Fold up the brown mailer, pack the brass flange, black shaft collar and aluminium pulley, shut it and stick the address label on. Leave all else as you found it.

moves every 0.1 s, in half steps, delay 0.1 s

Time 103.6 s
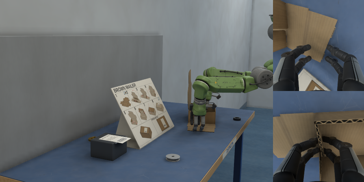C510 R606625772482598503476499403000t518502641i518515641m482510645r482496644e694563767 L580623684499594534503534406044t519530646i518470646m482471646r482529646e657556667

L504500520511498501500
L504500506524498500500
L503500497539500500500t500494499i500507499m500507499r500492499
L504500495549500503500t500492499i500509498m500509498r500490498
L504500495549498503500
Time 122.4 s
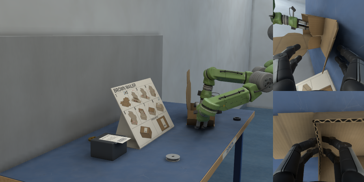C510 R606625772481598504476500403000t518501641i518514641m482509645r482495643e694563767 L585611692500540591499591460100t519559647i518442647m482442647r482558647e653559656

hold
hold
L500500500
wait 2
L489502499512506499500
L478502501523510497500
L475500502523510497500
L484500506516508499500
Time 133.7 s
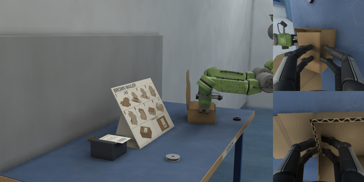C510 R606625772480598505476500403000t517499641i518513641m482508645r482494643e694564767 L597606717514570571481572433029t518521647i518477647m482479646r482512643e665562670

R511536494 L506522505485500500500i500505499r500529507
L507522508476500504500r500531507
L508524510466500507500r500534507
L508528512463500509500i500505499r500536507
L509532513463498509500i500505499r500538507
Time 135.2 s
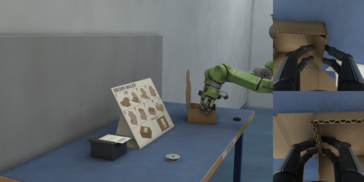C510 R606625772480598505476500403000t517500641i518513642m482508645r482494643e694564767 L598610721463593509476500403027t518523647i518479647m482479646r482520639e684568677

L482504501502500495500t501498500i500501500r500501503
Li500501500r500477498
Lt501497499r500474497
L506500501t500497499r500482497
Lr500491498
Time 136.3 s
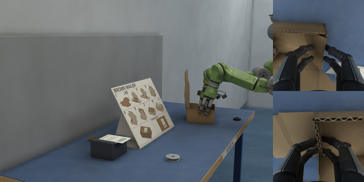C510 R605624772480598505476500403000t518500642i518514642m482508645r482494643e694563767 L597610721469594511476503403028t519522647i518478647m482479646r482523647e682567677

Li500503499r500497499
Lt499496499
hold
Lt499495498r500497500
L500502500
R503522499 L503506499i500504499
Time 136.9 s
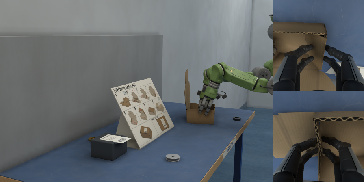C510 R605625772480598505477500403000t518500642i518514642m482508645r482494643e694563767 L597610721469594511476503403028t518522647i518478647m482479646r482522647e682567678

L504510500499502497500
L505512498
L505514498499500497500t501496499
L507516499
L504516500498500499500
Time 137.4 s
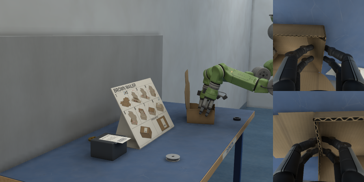C510 R605625772480598505477500403000t518500642i518514642m482508645r482494643e694563767 L598612720470595510476503403025t518520646i518480646m482479646r482521647e682567677

L504516500t501497500r500498499
L504516500498500499500t501498500
L503518499i500501500
L502518501r500499500
L502516501499500502500i500500501
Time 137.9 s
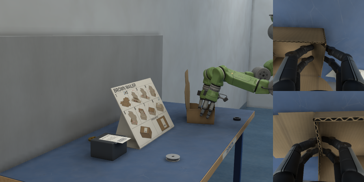C510 R605625772480598505477500403000t518500642i518514642m482508645r482494643e694563767 L599615720470595509476502403024t519520646i518480646m482479646r482520646e683568677

L502518501498500504500t500499500
L502518501498500504500t499499500i500500501r500499500
L502518501498500504500
Lr500499500
hold
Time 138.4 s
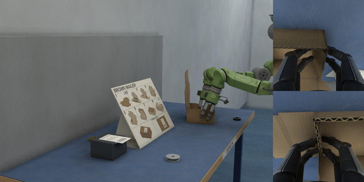C510 R605625772480598505477500403000t518500642i518514642m482508645r482494643e694563767 L599618720467594508476500403027t518521647i518478647m482479646r482521647e685569676

hold
L499510497t500499500m500505500r500499500
L498512495i500501500
L499512493
L497512492m500502500
L498510490t500494498i500509497m500507497r500492497
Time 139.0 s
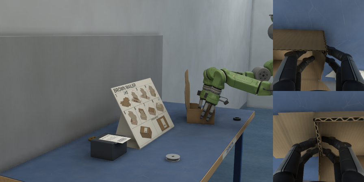C510 R605625772480598505476500403000t518500642i518514642m482508645r482494643e694563767 L599619719467594509476501403028t518520647i518477647m482482647r482521647e685569676

L498510490t500489496i500517494m500515494r500485494
Lt500486494i500523491m500521491r500480492
L497506492t500489496i500522492r500483494
L498502495r500486495
L499498497i500518493
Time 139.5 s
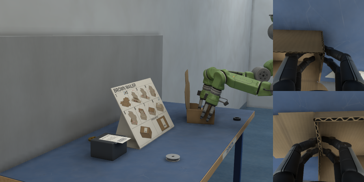C510 R605625772480598505476500403000t518500641i518514642m482508645r482494643e694563767 L599620718467594509476500403017t518514644i518481646m482485646r482514644e686570675

L501496498
L499494497
L499492497
L499492497
L499496497
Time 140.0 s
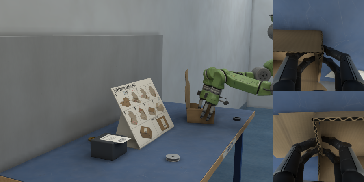C510 R605625772480598505477500403000t518500641i518514642m482508645r482494643e694563767 L599619718467594508476500403016t518513644i518482646m482485646r482513644e685569676

L499500497
hold
hold
L499498497t500491496i500522491m500523489r500485494
L499496497t500484492i500531484m500532482r500475488
L499494497t500483492i500532483m500533481r500474487
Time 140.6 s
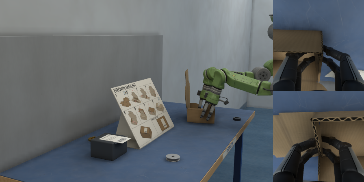C510 R605625772480598505476500403000t518500641i518514642m482508645r482494643e694563767 L599618718467594508476500403015t518513644i518482646m482485646r482513644e685569676

hold
Lt501485493i500528484r500477488
L498498499i500528484r500478489
hold
hold
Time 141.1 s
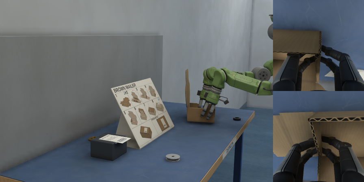C510 R605624772480598505477500403000t518500642i518514641m482508645r482494643e694563767 L599618718467594508476500403009t518510643i518485645m482487645r482510643e685569676

Rt500505497i500494499m500495498r500506498 L500506500t500489495i500525487m500526485r500482492
Rt500499500i500499500m500499500r500501500 L500514500t500492497i500522489m500524488r500485494
Ri500501500m500501500r500499500 L500518500t500493497i500520490m500522489r500487495
Rt500498500i500502500m500502500r500498500 L500520500t500494498i500518491m500520490r500488496
Rt500498501i500502501m500502500r500498500 L499520502t500499500i500510496m500513494r500495499
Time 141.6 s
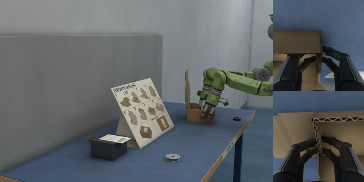C510 R605625772480598505476500403000t518499641i518515641m482510645r482493643e694564767 L598620718467594508476500403010t518511644i518486645m482487645r482511643e686570675

Rt500496501i500503501m500503500r500497500 L502526501t500498500i500511495m500515493r500493499
Rt500484505i500512504m500508501r500491502 L500532500t500496499i500512495m500515493r500491497
Rt501478506i500517506m500509501r500490503 L501532498t501493497r500487495
R504514502498500495500t501473508i500522508r500491503 L501526498i500505499m500510497
R502508505499500488500t501470508i500526508m500505501r500494502 L503522499t500493497i500507498r500487495
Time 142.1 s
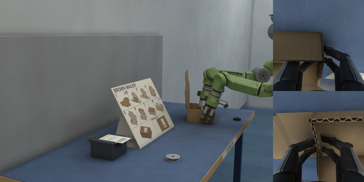C510 R604625772480598505476500403008t518493641i518516641m482518646r482484645e693564767 L598623718466594509476500403005t518513644i518492642m482493642r482513644e686570675

R502504505498500486500t501475506i500525506r500496501 Lm500509497
R500494504498500486500t500488504i500510505
R499478502497500488500t500502500i500498501
R500458500497500488500t500507499i500487499
R509434500497500488500t500508499i500491498
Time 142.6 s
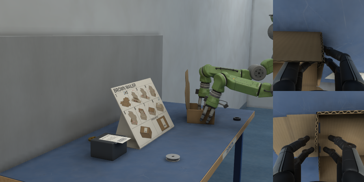C510 R605621772493600502476500403045t519471648i518532648m482521646r482479646e687560767 L598623718466594508476500403005t518512644i518492642m482492642r482512644e686571675

R512418497496502489500t500506500i500492499
R495418478497502492500t500504499i500495498m500496499r500504499
R473430457t500508497i500487496m500489496r500511496
R458450437494500499500t500502500i500498500m500498500r500501500
R453468424486500502500t500500501m500504501r500496501
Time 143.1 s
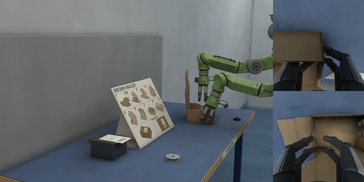C510 R604601766498600499475499403021t519481645i518518645m482515645r482485645e682550766 L598623718466594508476500403005t518512644i518492642m482492642r482512644e686570675

R451482419468498507500
R454490418450498513500
R459496417445500515500
R463500413443500514500
R466504401441500515500
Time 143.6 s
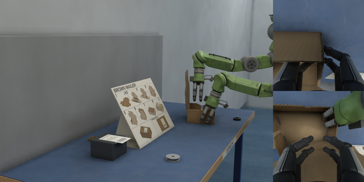C510 R591597741490593464478462410026t519479647i518521647m482521646r482479646e674547765 L598623718466594508476500403005t518512644i518492642m482492642r482512644e686570675

R467506393442500516500
R473510409450500513500
R480516434462500511500
R490528465479502508500
R496536489
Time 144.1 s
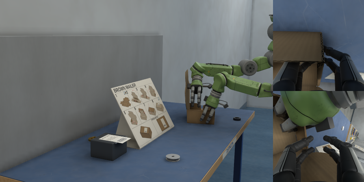C510 R584599717483568429484427434026t519479647i518521647m482521646r482479646e672552765 L598623718466594508476500403004t518512644i518492642m482492642r482512644e686570675

R499540502
R499542502
R502546501r500493502
R500546500t499492502r500488504
R502542501t499487504r500483506
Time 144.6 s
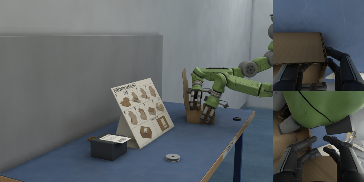C510 R584605717480567428485425435015t519490643i518521647m482521646r482493641e672555764 L598623718466594508476500403005t518512644i518492642m482493642r482513644e686570675

R502536501t499482505r500477508
R502534501499498497500t499479506r500473509
Rt499476507r500470509
Rt499474507r500468509
Rt499473507r500465508
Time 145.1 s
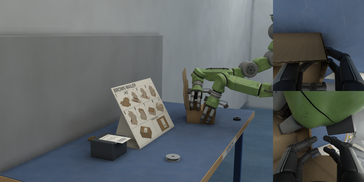C510 R584605717480566428485425435016t519489643i518521647m482521646r482492642e672555764 L598623718466594508476500403005t518512644i518492643m482493642r482513644e686571675

Rt499472506r500464507 L493504501500500500500
Rt499471506r500463506
Rt499470505r500462505
Rt499470505r500461505 L495506502i500508496
Rt499470505r500461504 L493504501
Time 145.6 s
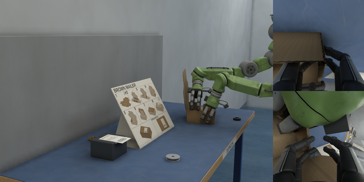C510 R584603717479566428485425435022t519483645i518521647m482521646r482485645e672555764 L598623718465593508476500403005t518512644i518491643m482492643r482512644e686571675

Rt499471505r500460504 Lm500510495r500488495
Rt499471504r500460503
Rt499470504r500460503 Lt501495498i500509496m500511495
Rr500459502
Rr500459502
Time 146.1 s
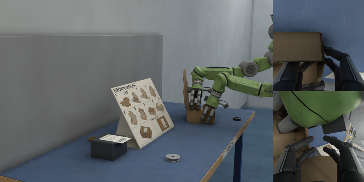C510 R584603717480567428485425435025t519480645i518521647m482521646r482482646e671554764 L598623718465593508476500403005t518512644i518491643m482492643r482512644e686571675

Rr500459502
Rr500459502
Rt498472504r500458502 Lt500495498
R501546503t498466503i500506500m500505500r500452499 Lt500497499i500505498m500506497r500493498
R502524501t498460501i500510500m500510500r500446496 Lt500499500i500501500m500501500r500499500
R502502501t498460500r500447495 Lt500501500i500499500m500499500r500501500
R503484508t499466498r500454495 Lt500502500i500499500m500499500r500502500
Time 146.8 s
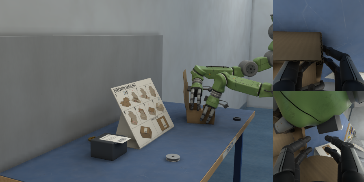C510 R583600716480567428485425435044t518467648i518527647m482527647r482467648e671554764 L598623718465593509476500403007t518512644i518490644m482490644r482512644e686571675

R512478523506498496500t500481498i500501500m500501500r500475497 Lt500503500i500499499m500500499r500503500
R523478550521500492500t501512498i500489497m500488497r500516499 Lt500504500i500500499m500503499r500504500
R533484577534500489500t501532496i500476493m500475493r500542494 L502502496t500507501i500492501m500496500r500507501
R539484597543500489500t501543492i500466486m500465486r500557487 Lt500507502i500487503m500491501r500508502
R542492605545500488500m500474489r500541487 L505492498499500497500t500507502i500485504m500489502r500507502
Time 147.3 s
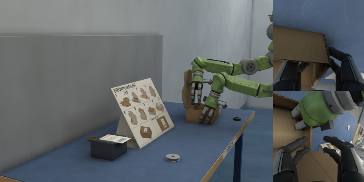C510 R587595728484579441481439423030t518470645i518516643m482516643r482471645e674551765 L597623718466594508476500403016t518518644i518486643m482484645r482517644e686571675

R539498597537500491500t500492503i500521506m500521506r500489504 L509478500500500496500i500486504m500493502r500505502
R536504589530498492500t500482506r500478508 L508460501499500493500i500493502m500497501r500503501
R539506588526498492500 L504438502498500490500i500500501
R541508589523500493500 L500426500497500488500t500501500i500503499
R544512592520500496500t500499499 L499424502496500485500r500501500
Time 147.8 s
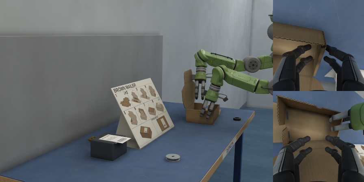C510 R598595754491594467478466409043t518470647i518529647m482528646r482471646e679548768 L598613718472596507476500403035t518524646i518473647m482475647r482524647e684568676

R544514597515500496500t500501500 L498432505495500478500
R541514602511502496500t500499500 L495452511493500468500
R529514605505506498500t500499501 L492472532491500467500
R511512602498514499500t500499500 L490488566493500473500
R503514600493522501500 L489514583497500483500
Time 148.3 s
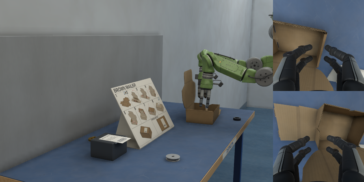C510 R607599781492597475474474407046t518469647i518531647m482531647r482469646e685549774 L597600723495600501476500403033t518524646i518475646m482475647r482524647e668556685

R511520606489522504500 L489550572499500493500
R522530602488518508500 L491574549
R524538588487516509500 L496582524
R519552570491514505500 L501578507
R512572547503512499500 L503568499
